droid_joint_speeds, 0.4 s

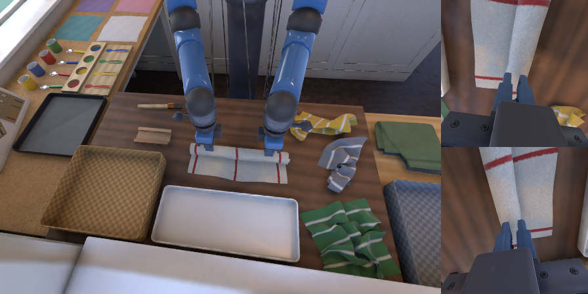R joints -18 15 79 0 -93 -71, 506 -74 897, 0 0 -100, 100 -1 0, 12. L joints -12 12 82 0 -94 -78, 506 126 897, 1 0 -100, -100 0 -1, 12. Torso joints 816. Base. Camera 858 51 1540, -47 -12 -87, -13 99 -6

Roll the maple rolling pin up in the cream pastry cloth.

[-0.05, -0.20, 0.23, 0.00, -0.03, 0.05, 0.87, -0.04, -0.21, 0.23, 0.00, -0.02, 0.04, 0.88, 0.000, 0.000, 0.000, 0.000]
